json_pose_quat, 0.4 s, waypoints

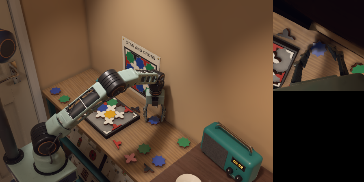R 642 -33 33, 1 0 -100, 70 -71 0, 78. Base. Camera -295 -927 1241, 52 58 -62, 75 -67 0
{"arm": {"position": [0.642, -0.033, 0.033], "rotation": [0.000, -0.926, -0.378, -0.004], "gripper": 0.078}, "base": [0.000, 0.000, 0.000]}

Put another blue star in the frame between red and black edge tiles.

{"arm": {"position": [0.642, -0.034, 0.031], "rotation": [0.000, -0.927, -0.375, -0.001]}}
